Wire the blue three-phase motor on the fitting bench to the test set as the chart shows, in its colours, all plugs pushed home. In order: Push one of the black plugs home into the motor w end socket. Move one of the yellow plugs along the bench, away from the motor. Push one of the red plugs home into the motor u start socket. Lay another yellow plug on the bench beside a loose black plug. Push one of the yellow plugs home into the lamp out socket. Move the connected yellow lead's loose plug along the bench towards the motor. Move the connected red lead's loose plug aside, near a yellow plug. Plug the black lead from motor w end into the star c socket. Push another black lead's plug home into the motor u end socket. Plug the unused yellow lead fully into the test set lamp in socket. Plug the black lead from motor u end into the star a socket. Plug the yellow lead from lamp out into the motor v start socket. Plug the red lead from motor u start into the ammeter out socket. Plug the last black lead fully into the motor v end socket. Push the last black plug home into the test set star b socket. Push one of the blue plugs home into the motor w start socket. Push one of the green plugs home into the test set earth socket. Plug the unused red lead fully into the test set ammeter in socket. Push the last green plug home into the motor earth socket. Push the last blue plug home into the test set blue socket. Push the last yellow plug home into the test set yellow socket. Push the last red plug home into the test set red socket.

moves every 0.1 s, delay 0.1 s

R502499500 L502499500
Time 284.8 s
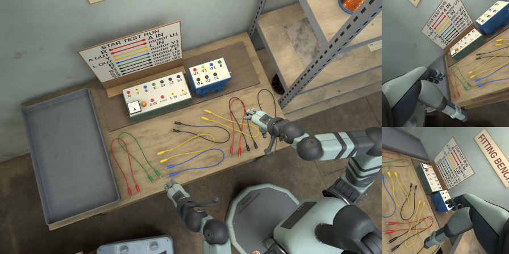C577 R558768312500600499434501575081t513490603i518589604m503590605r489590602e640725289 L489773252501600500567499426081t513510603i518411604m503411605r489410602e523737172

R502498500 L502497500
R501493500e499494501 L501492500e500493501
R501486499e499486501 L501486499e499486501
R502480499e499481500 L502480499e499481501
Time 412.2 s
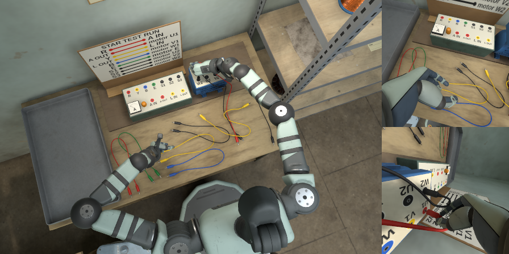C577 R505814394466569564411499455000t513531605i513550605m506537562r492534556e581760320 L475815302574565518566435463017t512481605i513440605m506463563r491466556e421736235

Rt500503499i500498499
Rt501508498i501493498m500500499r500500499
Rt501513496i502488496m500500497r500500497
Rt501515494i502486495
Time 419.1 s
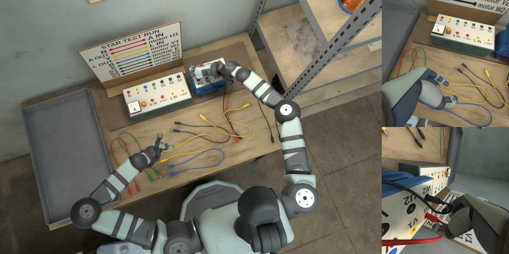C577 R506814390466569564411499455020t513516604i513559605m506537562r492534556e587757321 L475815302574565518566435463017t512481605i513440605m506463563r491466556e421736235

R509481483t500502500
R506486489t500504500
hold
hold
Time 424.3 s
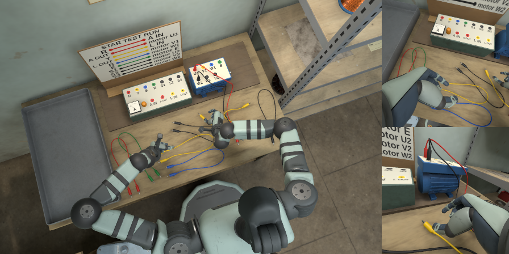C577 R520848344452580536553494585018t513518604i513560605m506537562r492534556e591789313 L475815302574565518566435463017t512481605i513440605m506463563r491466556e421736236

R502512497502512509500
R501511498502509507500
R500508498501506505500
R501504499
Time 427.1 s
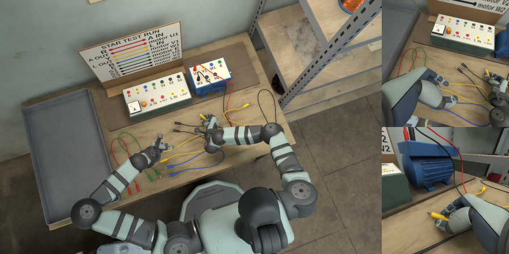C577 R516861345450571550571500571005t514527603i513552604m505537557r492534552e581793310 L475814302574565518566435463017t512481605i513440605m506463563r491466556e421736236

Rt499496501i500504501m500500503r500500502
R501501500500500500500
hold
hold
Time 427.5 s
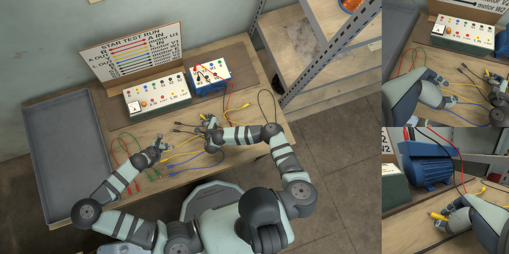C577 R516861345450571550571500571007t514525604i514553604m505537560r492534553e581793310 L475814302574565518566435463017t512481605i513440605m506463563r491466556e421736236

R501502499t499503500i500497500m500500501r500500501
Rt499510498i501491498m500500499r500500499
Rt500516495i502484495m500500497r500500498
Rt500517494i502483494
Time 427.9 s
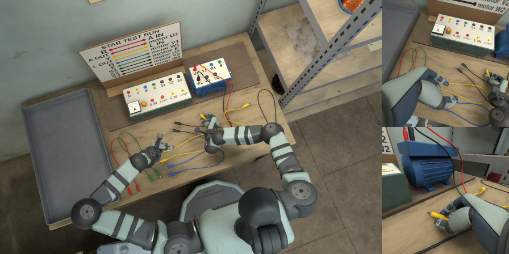C577 R516861345450571550571500571002t515528604i514550604m505537560r492534553e581793310 L475814302574565518566435463017t512481605i513440605m506463563r491466556e421736236

Rm500500497r500500498
Ri502485494m500500497r500500498
Rt500516494r500500498
Ri503485494m500500498r500500498
Rm500500498r500501498
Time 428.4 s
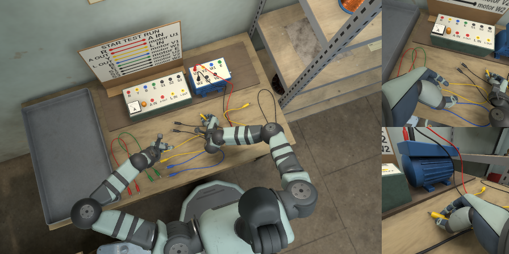C577 R516861346450570550571500571001t515529604i514549604m505537556r492534550e581793310 L475815302574565518566435463017t512481605i513440605m506463563r491466556e421736236

hold
hold
Rt500516494i500483493m500501499r500501499
hold
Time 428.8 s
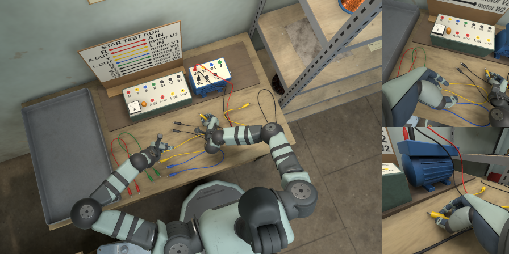C577 R516861345450571550571500571001t515530603i517549605m505537554r492535548e581793310 L475814302574565518566435463017t512481605i513440605m506463563r491466556e421736236

Re505503499
Re510506498
Re511506497
Re509505497
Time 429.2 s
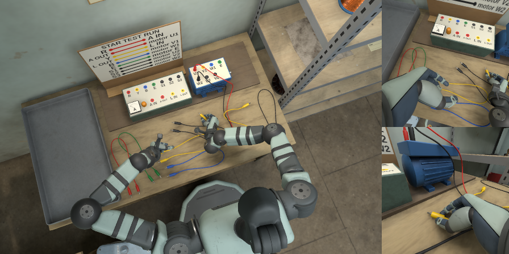C577 R516861346450571550571500571001t515530603i514549605m505538553r492536548e583794310 L475815302574565518566435463017t512481605i513440605m506463563r491466556e421736236

Re507505497
Re506506497
hold
Re504505496
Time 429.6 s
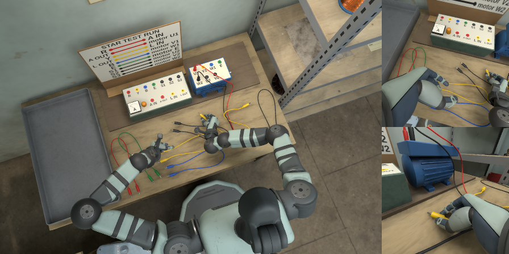C577 R516861346450571550571500571001t515530604i514549605m505538553r492536548e587797309 L475815302574565518566435463017t512481605i513440605m506463563r491466556e421736236

hold
R502496498e504505497
R502485498
R505472498t500515495i502485494r500500499
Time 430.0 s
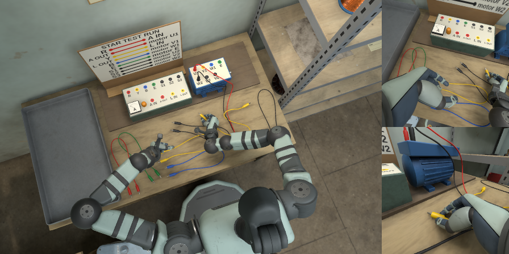C577 R516860345450571550571500571001t514530604i514549605m505538553r492536548e589798308 L475815302574565518566435463017t512481605i513440605m506463563r491466556e421736236

R509464498t500510497i501490497m500500499
R512462494501497500500t500506498i501494498
R514465487501492500500t500507498i501492498
R517469482500487500500i501492497
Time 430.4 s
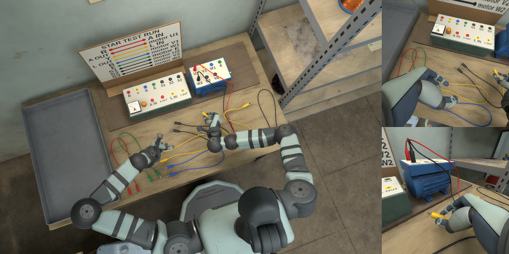C577 R519846344449571549569500572002t514529604i513550605m506538552r492536547e597795309 L475814302574565518566435463017t512481605i513440605m506463563r491466556e421736236

R519474481500484500500t501510497i502490496
R520479482500482500500t501512496i502488496
R520482484500482500500t501511496i502491496
R520485486500482500500t500507498i501494498
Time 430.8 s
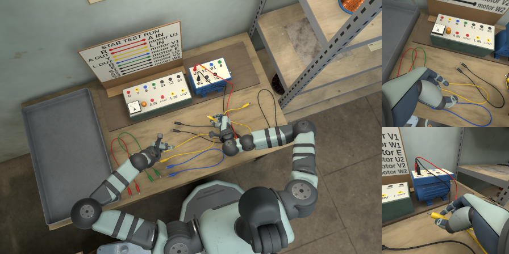C577 R526835336440571537551499586002t514529604i514549605m506538552r492536547e612785311 L475814302574565518566435463017t512481605i513440605m506463563r491466556e421736236

R520489488499483500500t500509497i501492497e517443507
R521492492499484500500t501511496i502489496e515448501
R523492495500483500500t501508498i501492498e523462492
R523492496500483500500t501507498i501493498
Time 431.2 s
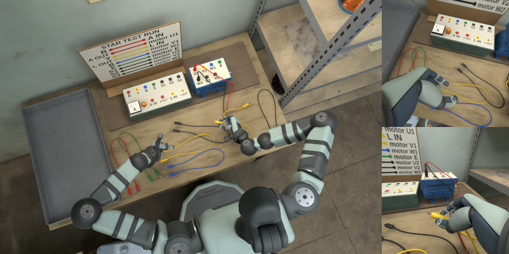C577 R534829331432571519527500596002t514529604i514550605m506538552r492536547e621762313 L475815302574565518566435463017t512481605i513440605m506463563r491466556e421736236

R519492495500483500500
R513493495500482500500t500507498
R508494495500482500500
R506496494500482500500
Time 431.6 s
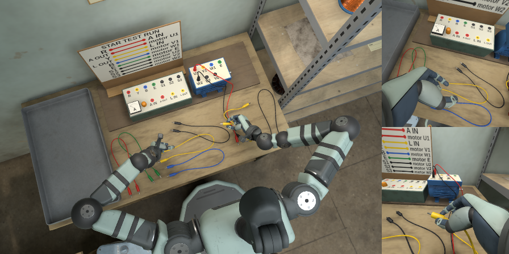C577 R542825329429571501501500600002t514529604i514550605m506538552r492536547e635754305 L475814302574565518566435463017t512481605i513440605m506463563r491466556e421736236

R505497494500482500500
R506496495500482500500
R507497494500483499500
R507497495500483500500
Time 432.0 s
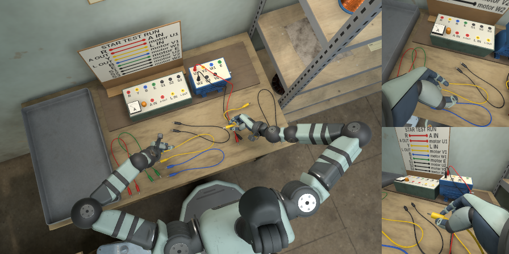C577 R545824326432571482474500597002t514529604i514550605m506538552r492536547e641751299 L475815302574565518566435463017t512481605i513440605m506463563r491466556e421736236

R507498496500482500500
R507499496500482500500
R507499497500483500500
R507500497500482500500
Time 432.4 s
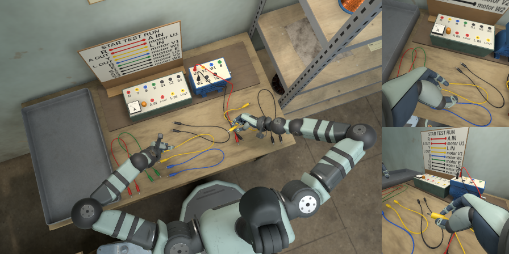C577 R548823324439571464449500586002t514529604i514550605m506538552r492536547e643749297 L475814302574565518566435463017t512481605i513440605m506463563r491466556e421736236

R507500497500482500500
R507501498500483499500
R508502499500483499500
R508503499500482500500
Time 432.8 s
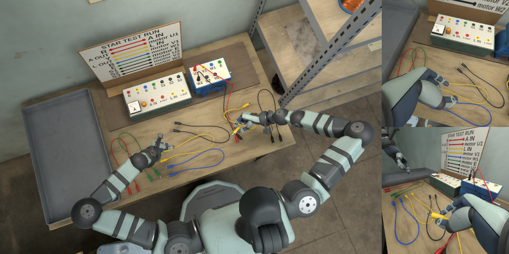C577 R552824323451571450428500570002t513529604i514550605m506538552r492536547e640746300 L475814302574565518566435463017t512481605i513440605m506463563r491466556e421736236

R507504499500482500500
R507504500500482500500
R507505501500482500500
R507506501500483500500
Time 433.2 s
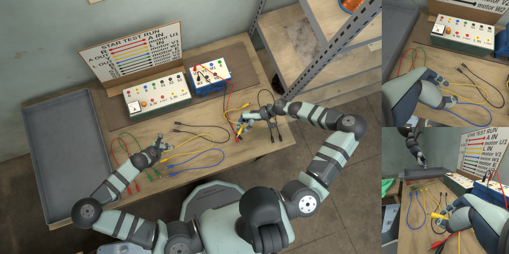C577 R555825323466571438412500547002t513529604i514550605m506538552r492536547e633745305 L475814302574565518566435463017t512481605i513440605m506463563r491466556e421736236

R507507501500483500500
R508508501500483500500
R509510498500483499500
R511511494500482499500t502507498
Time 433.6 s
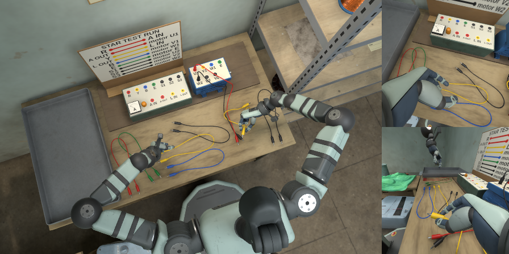C577 R559829324484571431403500523002t513529604i514550605m506538552r492536547e624746312 L475814302574565518566435463017t512481605i513440605m506463563r491466556e421736236

R515513490500482500500t500508498i501492498
R518516489500482500500
R521520490500483500500
R522524491500484500500
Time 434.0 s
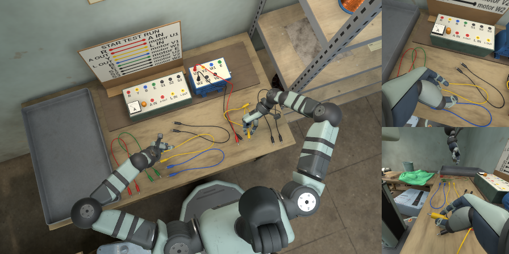C577 R566835320503571429400500495002t513529604i513550605m506538552r492536547e615747316 L475814302574565518566435463017t512481605i513440605m506463563r491466556e421736236

R521528491500486500500t500509497i501491497
R518532492500490500500
R513535492
R509534493501499499500i502490497
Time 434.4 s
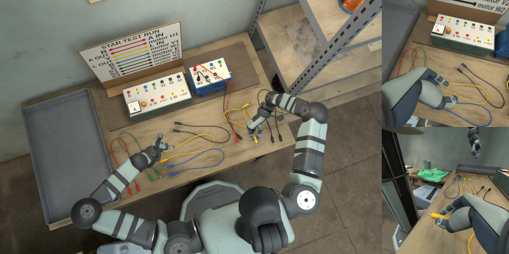C577 R575847317517570431403500475002t513529604i513550605m506538552r492536547e608756319 L475814302574565518566435463017t512481605i513440605m506463563r491466556e421736236

R505526495t501511497i502488496
R502518497t501508498i502491497
Ri501491497
R500502499t500509497
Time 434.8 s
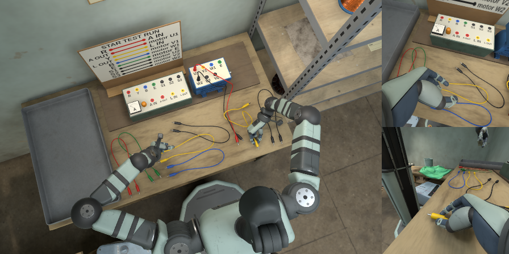C577 R578860315519571432403501474002t513529604i513550605m506538552r492536547e606766318 L475814302574565518566435463017t512481605i513440605m506463563r491466556e421736236

Rt500509497
Rt500511496i502489496
R501500499500500501500t500512496i502488496
Rt500508497i501492497m500500502r500500502
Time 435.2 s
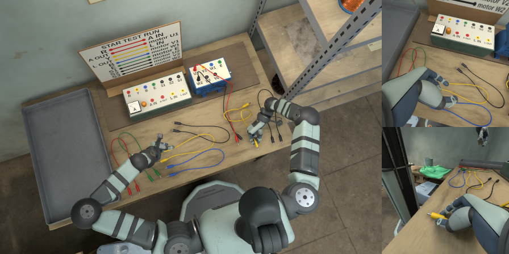C577 R578860315519571432403501474002t514529604i513549605m506538552r492536547e606766318 L475814302574565518566435463017t512481605i513440605m506463563r491466556e421736236

Rt499499499i500501499m500499506r500499504
Rt499492500i499508500m500499508r500499506
Rt499491500i499509500m500499505r500500506
Rt499490501i499509501r500499505
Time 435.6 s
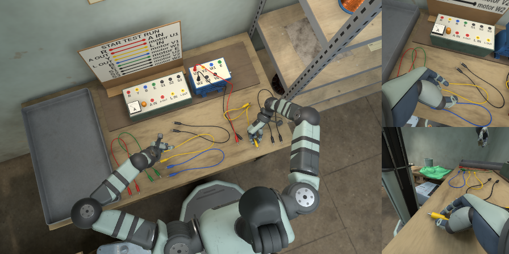C577 R578860315518571432403500474004t513528604i513552605m506537557r492535550e606767318 L475815302574565518566435463017t512481605i513440605m506463563r491466556e421736236

Rt499492501i500508501m500500502
Rt499494500
R500500499t498496500i499505500
R499496501t498495500i499504499m500500502
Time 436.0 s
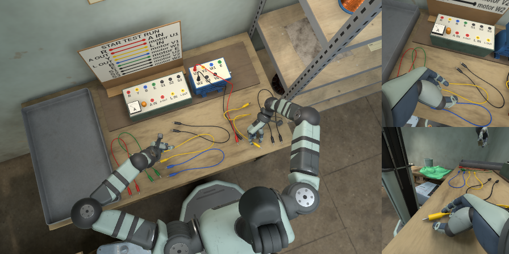C577 R578860315518571432403500474017t514519604i513560606m506536561r492534555e606767318 L475814302574565518566435463017t512481605i513440605m506463563r491466556e421736236

R499491503
R498486508t500501500i500499500
R497484512i500497500
R497489509t501504500
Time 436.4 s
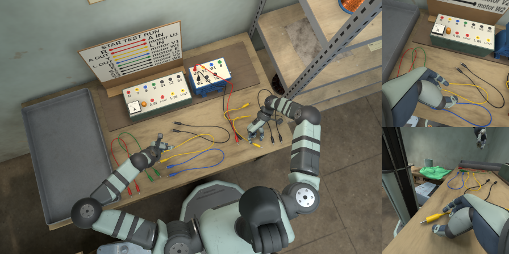C577 R578857317518571432403500474022t512515604i512563605m506536562r492534555e606764318 L475815302574565518566435463017t512481605i513440605m506463563r491466556e421736236

Ri500498500
hold
hold
hold
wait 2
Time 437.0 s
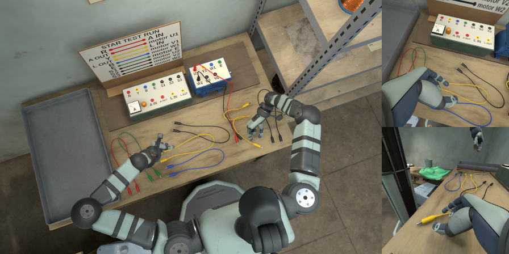C577 R577854319518571432403500474017t513519604i512560605m506536562r492534555e606763319 L475814302574565518566435463017t512481605i513440605m506463563r491466556e421736236

hold
R499499499
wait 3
R501496499502503498500
R501492499505506496500
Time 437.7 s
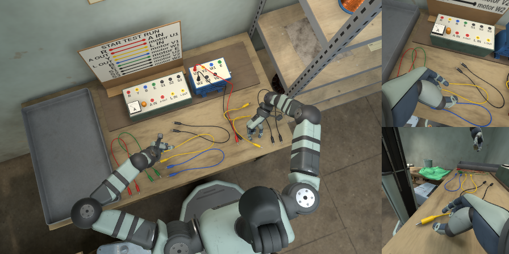C577 R576854319518571432403500474017t513519604i512560605m506536562r492534555e606763319 L475814302574565518566435463017t512481605i513440605m506463563r491466556e421736236

R501487499508508495500
R501484498510510493500
R500483498510512493500e516466493
R500483498510512493500
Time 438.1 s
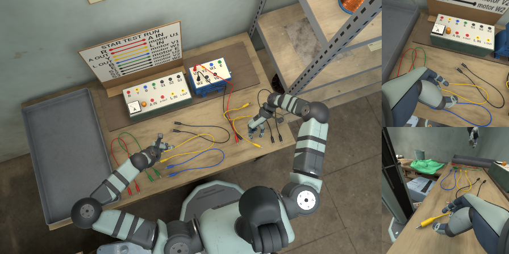C577 R577850320516577438401510486017t513519604i512560605m506536562r492534555e609751318 L475814302574565518566435463017t512481605i513440605m506463563r491466556e421736236

R500482499511512492500
R500483499510512492500
R500483499510511493500
R500483499511511493500
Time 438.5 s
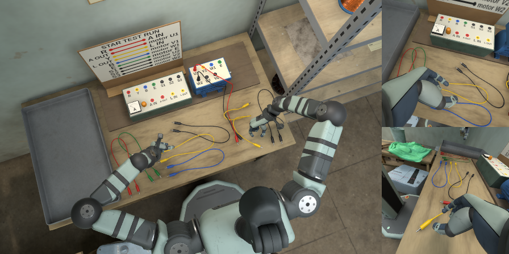C577 R576842320515584447403522507017t513519604i512560605m506536562r492534555e616737313 L475814302574565518566435463017t512481605i513440605m506463563r491466556e421736236

R500483500511512493500
R500483500510512493500
R499483500510511492500
R499483500510512492500
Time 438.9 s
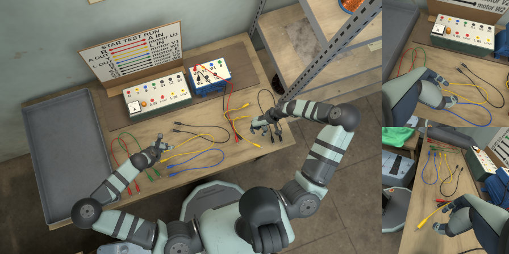C577 R576835321516590459409529529017t513519604i512560605m506536562r492534555e620726307 L475814302574565518566435463017t512481605i513440605m506463563r491466556e421736236

R499483501511512493500
R499484502511511493500
R499486502509510493500
R498488503508510494500
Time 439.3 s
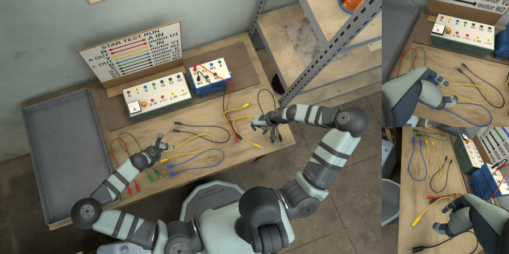C577 R576828322520593471419533549017t513519604i512560605m506536562r492534555e620716302 L475814302574565518566435463017t512481605i513440605m506463563r491466556e421736236

R498492504506507495500
R499496504504504497500
R499499502502502499500
hold
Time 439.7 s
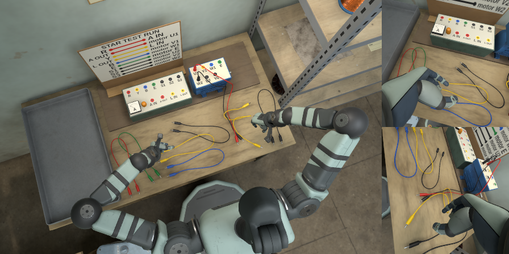C577 R575825324524594477428533561017t513519604i512560605m506536562r492534555e616712300 L475815302574565518566435463017t512481605i513440605m506463563r491466556e421736236

hold
hold
R501499499 B500500499
B500500490
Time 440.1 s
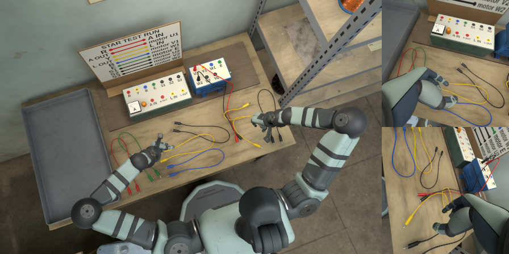C577 R575825324524594477428533561017t513519604i512560605m506536562r492534555e615712301 L475814302574565518566435463017t512481605i513440605m506463563r491466556e421736236

B500500473
B500500456
B500500445
B500500440
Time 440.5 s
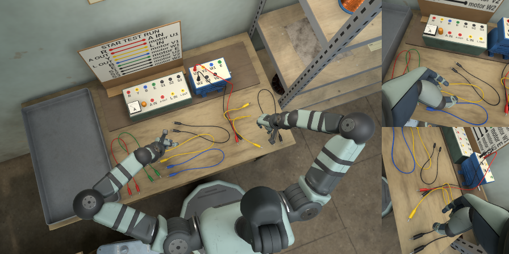C577 R583825322522594475433533566017t513519604i512560605m506536562r492534555e622712295 L481815307575565512563435458017t512481605i513440605m506463563r491466556e423736245

B500500445
B500500455
B500500472
hold
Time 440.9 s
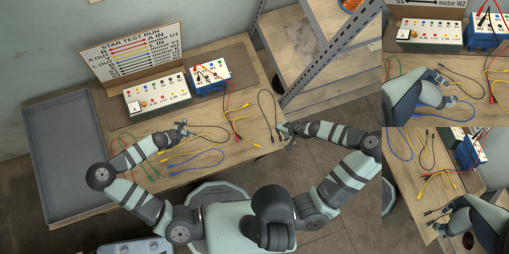C577 R601825314518594472445533576017t513519604i512560605m506536562r492534555e634712281 L498814316576565500556435448017t512481605i513440605m506463563r491466556e430736264

hold
L507498504502501501500 B500500500
L518496511505501502500
L530498518508501503500
